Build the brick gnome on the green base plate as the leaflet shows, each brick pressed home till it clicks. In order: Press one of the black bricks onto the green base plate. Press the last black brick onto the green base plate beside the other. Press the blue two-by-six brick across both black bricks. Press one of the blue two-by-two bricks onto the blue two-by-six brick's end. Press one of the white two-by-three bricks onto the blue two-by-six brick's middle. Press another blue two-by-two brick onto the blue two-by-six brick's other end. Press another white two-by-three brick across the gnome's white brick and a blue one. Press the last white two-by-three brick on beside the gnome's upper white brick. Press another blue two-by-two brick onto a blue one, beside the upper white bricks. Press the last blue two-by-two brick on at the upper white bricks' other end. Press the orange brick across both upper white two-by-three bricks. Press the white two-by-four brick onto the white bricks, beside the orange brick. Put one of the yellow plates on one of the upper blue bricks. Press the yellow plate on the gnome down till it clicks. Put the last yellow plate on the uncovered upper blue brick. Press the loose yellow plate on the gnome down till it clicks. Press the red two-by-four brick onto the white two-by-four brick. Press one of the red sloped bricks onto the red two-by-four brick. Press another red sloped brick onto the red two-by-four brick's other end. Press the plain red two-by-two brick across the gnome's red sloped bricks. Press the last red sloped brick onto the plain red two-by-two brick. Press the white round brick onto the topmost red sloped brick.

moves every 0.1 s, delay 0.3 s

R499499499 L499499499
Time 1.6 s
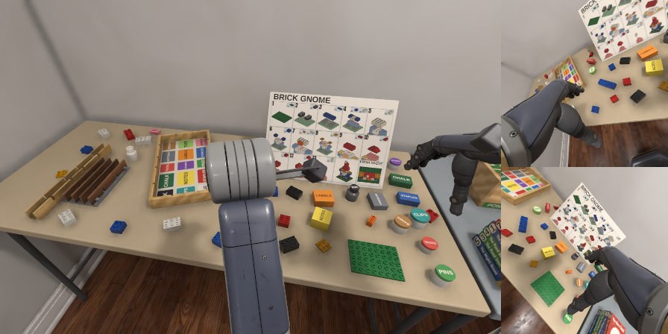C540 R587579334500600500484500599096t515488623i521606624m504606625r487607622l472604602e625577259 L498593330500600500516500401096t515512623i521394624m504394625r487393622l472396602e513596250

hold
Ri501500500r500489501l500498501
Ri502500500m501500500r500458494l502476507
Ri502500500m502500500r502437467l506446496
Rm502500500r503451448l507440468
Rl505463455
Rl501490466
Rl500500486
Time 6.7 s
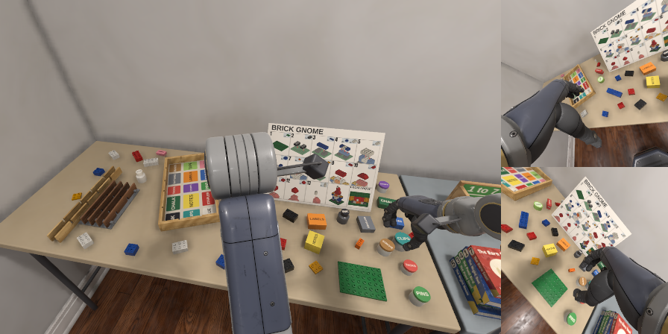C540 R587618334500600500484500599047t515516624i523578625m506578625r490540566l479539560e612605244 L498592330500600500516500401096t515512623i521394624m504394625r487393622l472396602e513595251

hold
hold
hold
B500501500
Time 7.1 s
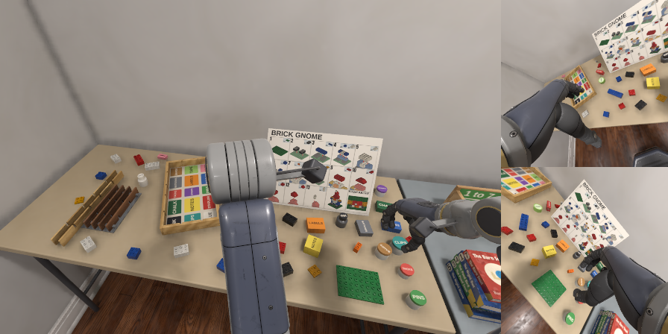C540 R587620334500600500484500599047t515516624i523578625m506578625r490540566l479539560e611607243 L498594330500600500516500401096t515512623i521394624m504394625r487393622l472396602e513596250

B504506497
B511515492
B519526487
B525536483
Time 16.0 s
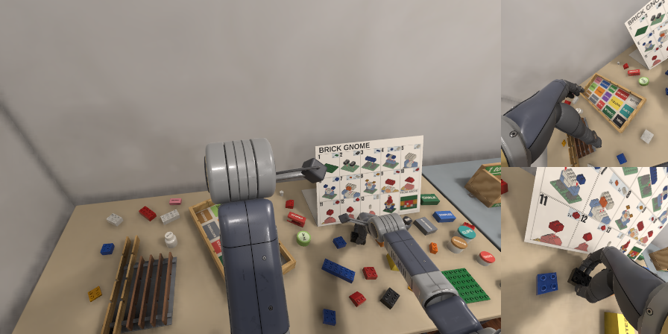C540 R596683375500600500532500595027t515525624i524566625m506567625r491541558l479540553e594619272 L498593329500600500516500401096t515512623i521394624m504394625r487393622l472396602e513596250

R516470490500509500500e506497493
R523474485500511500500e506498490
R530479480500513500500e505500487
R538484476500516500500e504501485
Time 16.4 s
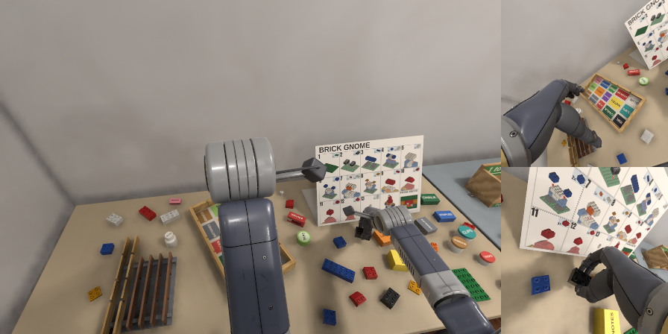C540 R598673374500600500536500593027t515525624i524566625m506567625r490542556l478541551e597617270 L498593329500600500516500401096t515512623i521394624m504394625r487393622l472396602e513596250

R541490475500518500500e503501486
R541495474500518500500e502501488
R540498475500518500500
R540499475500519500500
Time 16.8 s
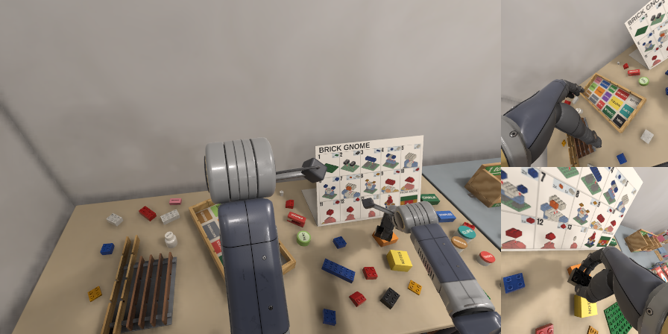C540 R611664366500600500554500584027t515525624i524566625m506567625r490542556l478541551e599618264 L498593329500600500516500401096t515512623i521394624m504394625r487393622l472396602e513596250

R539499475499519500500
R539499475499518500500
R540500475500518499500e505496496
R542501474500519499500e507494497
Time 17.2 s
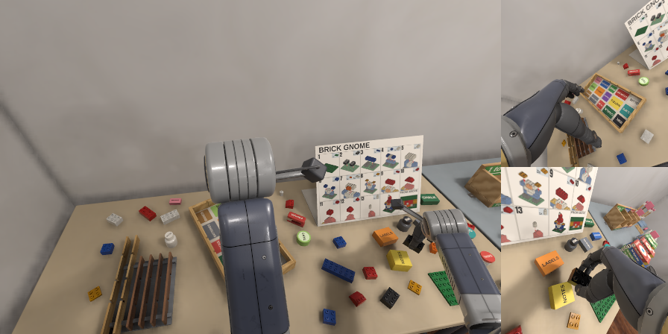C540 R630663356500600501575500566027t515525624i524566625m506567625r490542556l478541551e599618259 L498593329500600500516500401096t515512623i521394624m504394625r487393622l472396602e512596250

R542504474500518499500e506494499
R541509474500517500500e505495501
R536514477500515500500e505496503
R528518482500512499500e503497505
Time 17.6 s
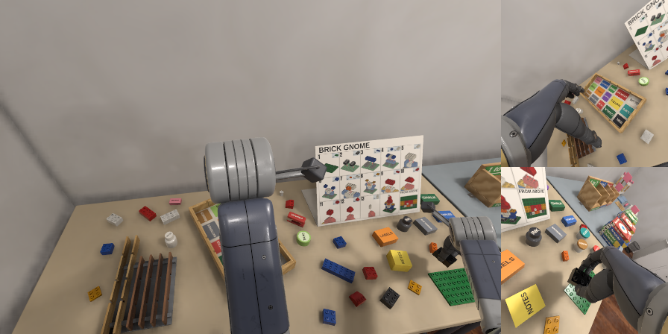C540 R648663345500600500591500542027t515525624i524566625m506567625r490542556l478541551e601617258 L498593329500600500516500401096t515512623i521394624m504394625r487393622l472396602e512596250

R519522487500509499500
R511524492500506499500
R504520496500503500500
R500513498
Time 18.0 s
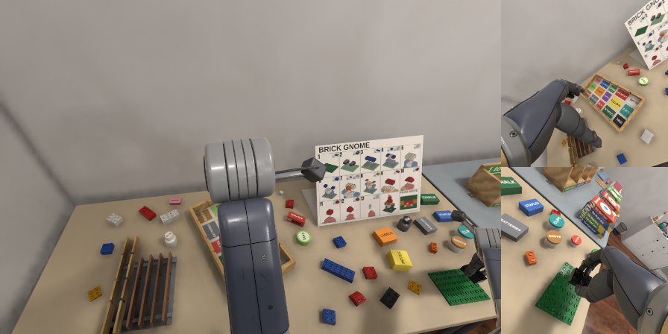C540 R664670336500600500598500521027t515525624i524566625m506567625r490542556l478541551e603615259 L498593329500600500516500401096t515512623i521394624m504394625r487393622l472396602e512596250

R499506499
hold
hold
hold
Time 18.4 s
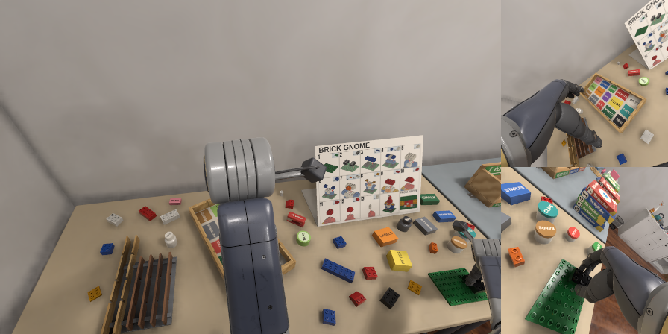C540 R667679334500600500599500515027t515525624i524566625m506567625r490542556l478541551e602616261 L498593329500600500516500401096t515512623i521394624m504394625r487393622l472396602e512596250

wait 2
R500500499500502499500
R501501499500503499500
R501501499500503499500
R500501499
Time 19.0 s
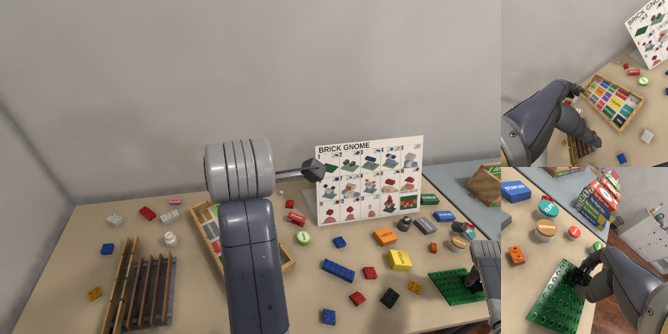C540 R667679334500600500599500515027t515525624i524566625m506567625r490542556l478541551e602616261 L498593329500600500516500401096t515512623i521394624m504394625r487393622l472396602e512596250

R499502499500500500500
R499503499
hold
hold
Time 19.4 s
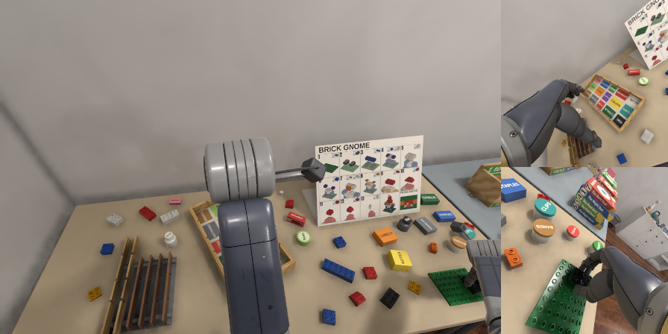C540 R668680334501600500599499512027t515525624i524566625m506567625r490542556l478541551e602616262 L498593329500600500516500401096t515512623i521394624m504394625r487393622l472396602e512596250

hold
R498504498t503521494i499489497m499490496r500501500
R498506498t504533487i498483494m499485493l500500501
R498508497t505538484i497480493m499482492
R497511497499501501500
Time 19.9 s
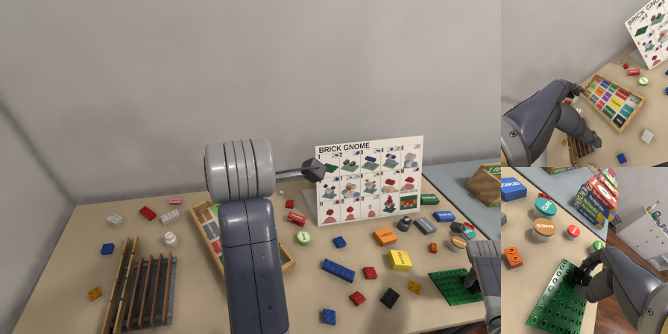C540 R668681334501600500599499512027t515525624i524566625m506567625r490542556l478541551e602616263 L498593329500600500516500401096t515512623i521394624m504394625r487393622l472396602e513596251

R496515495498501502500t505538484l500500499
R496519494 L501500500
R496517494
hold
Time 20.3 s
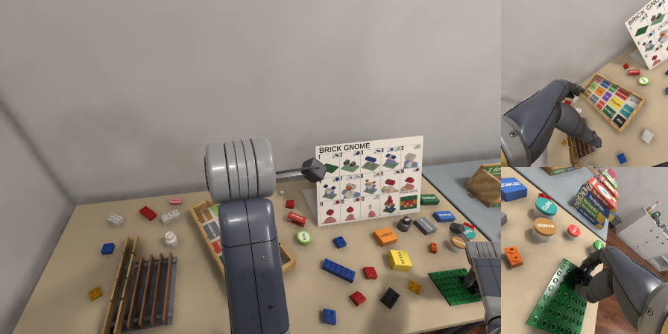C540 R668681335501600500599499512025t515526624i523566625m506566624r490543556l478541552e602616264 L498593330500600500516500401096t515512623i521394624m504394625r487393622l472396602e513596251

hold
hold
R497508497499501502500t502520494i499490497m500491497
R499501499500500501500t500501500i500500501m500499500
R499500499t500498500i500501500m500501500
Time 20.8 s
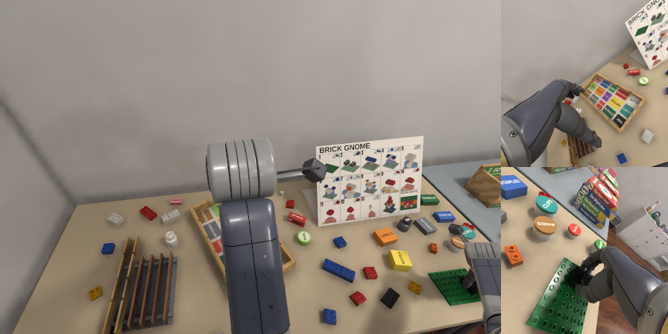C540 R669682335501600500599499512025t515526624i523566625m506566624r490543556l478541551e603616265 L498593330500600500516500401096t515512623i521394624m504394625r487393622l472396602e514596251

R499500499t500498500i500503500m500503500
Rt500498499i500504499m500504500
R498497498t501493500i500509500m500508501r500499502l500499501
R499490498t500485500i500515500m500516501r500499504l501498505e504497497
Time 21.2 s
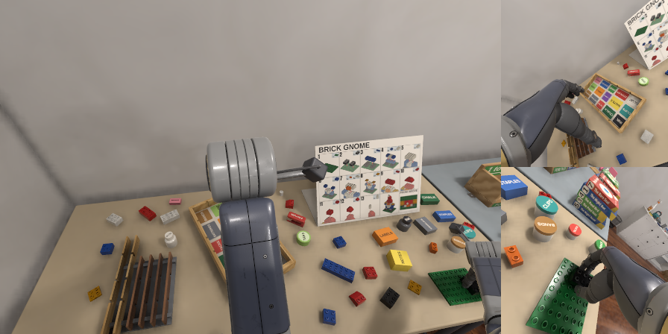C540 R668682334501600500599499512030t515523624i524567626m506568624r490543556l478541551e601616263 L498593330500600500516500401096t515512623i521394624m504394625r487393622l472396602e512596250

R500481499t500486500i500515500l501499504
R500469500t500491500m500509500r500499506
R499461499l501500504
R499460499i500501500r500499505
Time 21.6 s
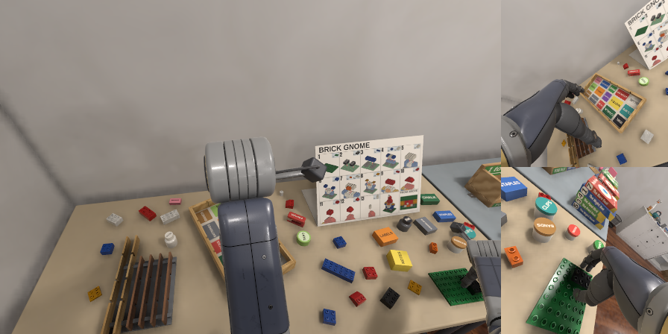C540 R668680334501600500599499512053t515513624i524580625m506581625r490542559l478540554e602616262 L498593329500600500516500401096t515512623i521394624m504394625r487393622l472396602e512596250

R499465499r500500502l500499504
R499474499r500500502l500500502e507493498
R499482499l500500501e506493499
R499490499
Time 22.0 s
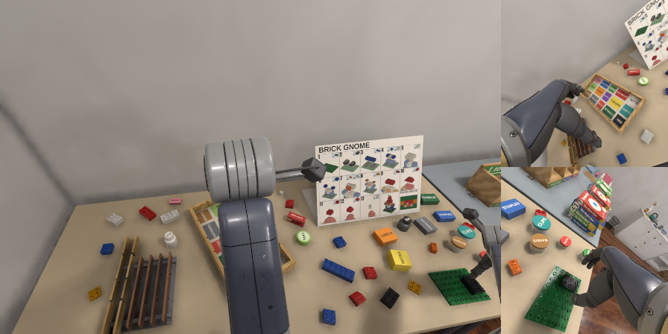C540 R668664334501600500599499512065t515507624i524587625m506586625r490540565l479539558e604614260 L498593329500600500516500401096t515512623i521394624m504394625r487393622l472396602e512596250

hold
hold
hold
R496499502501499500500
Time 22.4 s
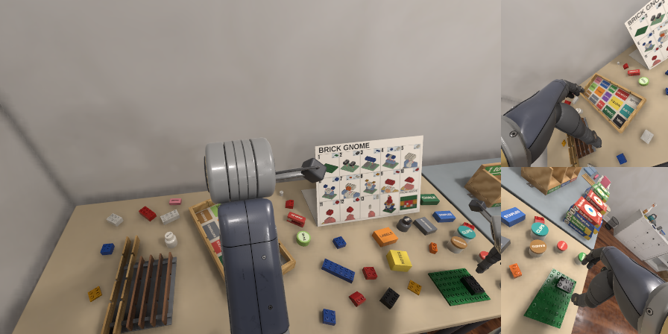C540 R667658334501600500599500512065t515507624i524587625m506586625r490541566l478539559e606612259 L498593329500600500516500401096t515512623i521394624m504394625r487393622l472396602e512596250

R486499510502496501500
R473500521503493502500e488511508
R460500529504490503500e480517513
R448499534505487503500e474521513
R440497533506485504500e468523511
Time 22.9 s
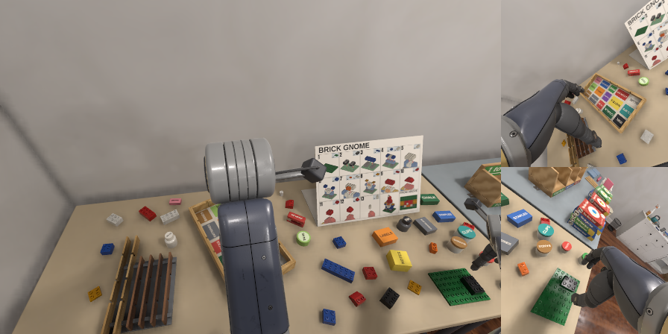C540 R663658337499600502599500516065t515507624i524587625m506586625r490541566l478539559e605613260 L498593329500600500516500401096t515512623i521394624m504394625r487393622l472396602e512596250

R436496528507484504500e461524509
R436495519507484503500e456524505
R439496508505486502500e453523500
R445498495504488501500e452520494
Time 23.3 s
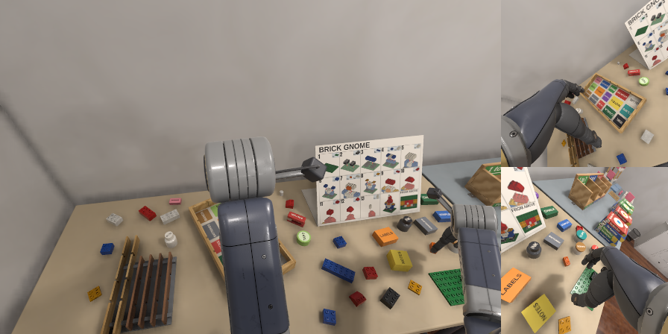C540 R640657352493599509593504536065t515507624i524587625m506586625r490541566l478539559e594621264 L498593329500600500516500401096t515512623i521394624m504394625r487393622l472396602e512596250

R453499484502489500500e453516487
R462501474499491499500e456513482
R471503466497493497500e460509478
R479503461496494496500e466506475
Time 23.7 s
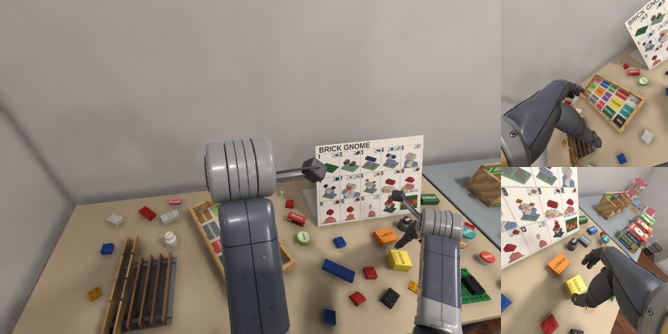C540 R615656354488598514584502554065t515507624i524587625m506586625r490541566l478539559e574632264 L498593329500600500516500401096t515512623i521394624m504394625r487393622l472396602e513596250

R487502460495495495500e473503475
R492501462494496494500
R496500468494497495500
R498500475495498496500
